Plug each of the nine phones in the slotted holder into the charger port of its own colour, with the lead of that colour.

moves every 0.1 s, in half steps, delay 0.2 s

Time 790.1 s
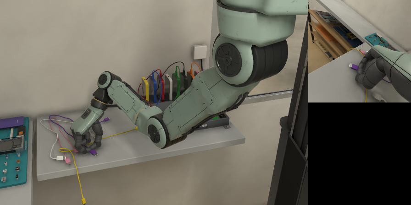C528 R440692510507599490418499442000t523549628i526562630m508553578r486550570e509641469

R500492500r500501499
R500480500t505526482i506475480r500501499
R500470500t504523485i505477483m500501498r500501498
R500472500t503519488i504481486m500501497r500501497
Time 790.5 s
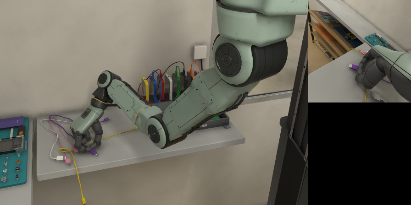C528 R440691510507599490418500442000t523549628i526562630m508554576r486551568e509641469

R500486500t502516491i503484489r500501498
Rt502513493i503486491r500501500
Rm500500501r500500501
Rm500500502
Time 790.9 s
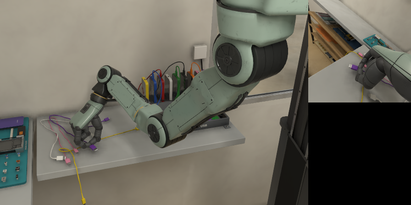C528 R440686510507599490418500442000t523548628i526562630m508555573r486552565e509641469

Rr500499501
hold
R500494500501502499500m500499501
R500482503504504498500
R499464510508508500500
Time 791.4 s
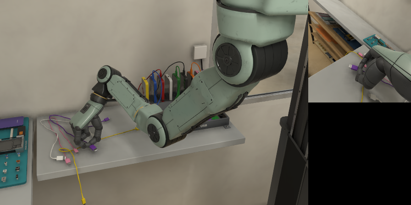C528 R440687510507599490418500442000t522548628i525562631m508555575r486552567e509641470

R498446520513514498500
R496428534517518496500t502515492i503485490
R494412548521522495500t503518489i504482487
R497404561524526494500t504521487i505480485
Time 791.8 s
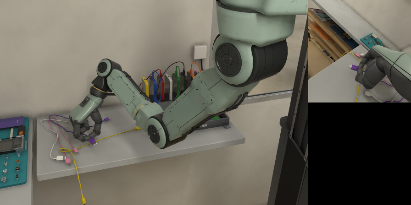C528 R440679513507600496415504448000t522548628i525562631m508554575r486552567e509641469

R500404572525528493500t504523484i505477482
R510410579527528494500t505526482i506475480
R520414582527528494500t505528479i507473477
R532420585527528494500
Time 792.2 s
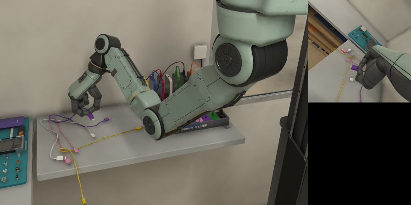C528 R440658527512599511407515467000t522548628i525562631m508554575r486552567e505635474

R542424585528528493500
R552430586528528493500
R556432585527528494500
R563440580527528494500
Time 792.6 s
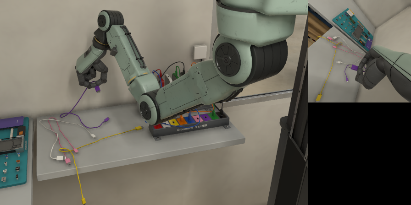C528 R447640547521594527403524492000t523548628i525562631m508554575r486552567e503628481

R574450574528528493500
R587462561528528493500
R599476551528528493500
R608490538526528491500
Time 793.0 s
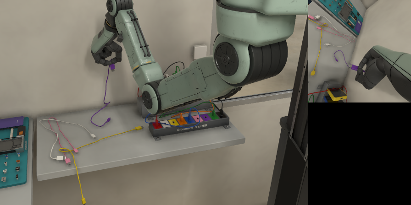C528 R461626565532586539405527519000t522549628i525562631m508554575r486552567e505623487

R615500522526528491500
R618512503528528493500
R617522489529528491500
R615532476528528490500
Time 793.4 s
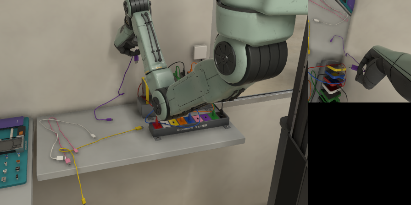C528 R486622574545576547414525544000t522549628i525562631m508554575r486552567e513630485

R611544462526528491500
R607554458526530491500
R601562459526530491500
R596570462524528492500
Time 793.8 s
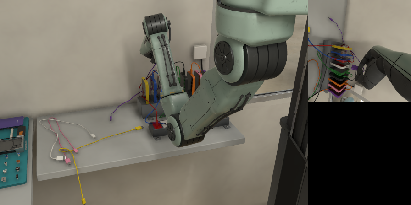C528 R512628570559563550426517566000t522549628i525562631m508554575r486552567e524646471

R593576465524528492500
R586584469526528491500
R581588475525526493500
R571590480522522493500
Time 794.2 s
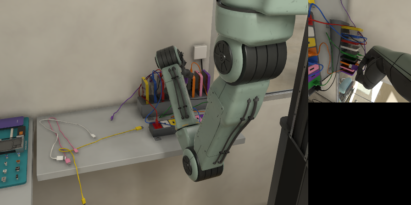C528 R534641561573551546444505583000t523549628i525562631m508554575r486552567e535659448

R554584487517518493500
R538574494512514495500
R524556497508508497500
R511538499504504498500
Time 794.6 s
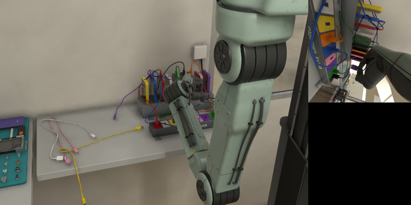C528 R550659557582540540459493591000t523549628i525562631m508554575r486552567e543664431

R504522498t505528480i507474478
R501512499t504524484i506476482m500501499r500501499
Rt504521487i505479485m500501498r500501498
Rt503517490i504483488m500501497
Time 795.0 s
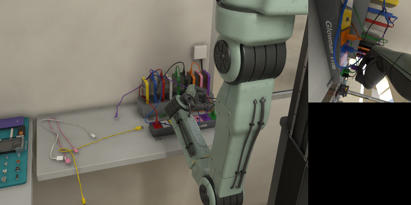C528 R554668556585537538463489592000t522549628i525562631m508554575r486552567e544665427

Rt502514492i503486490m500500499
Rm500500501r500500501
hold
Rr500500502
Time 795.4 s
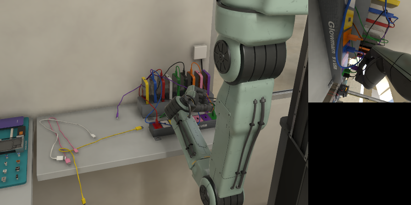C528 R554669556585537538463490592000t522548628i525562631m508555573r486552565e544665427

Rm500499501
hold
hold
hold
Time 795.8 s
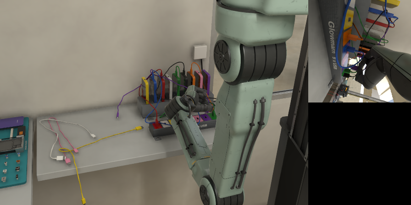C528 R554669556585537538463490592000t523548628i526562631m508555574r486552567e544665427

hold
hold
hold
hold
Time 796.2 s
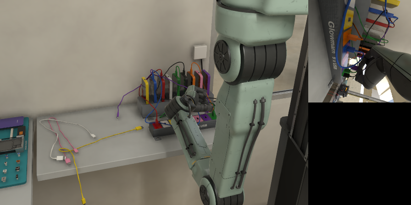C528 R554669556585537538463490592000t523548628i526562631m508554575r486552567e544665427

hold
hold
R500500500500510500500
R499500501501522499500
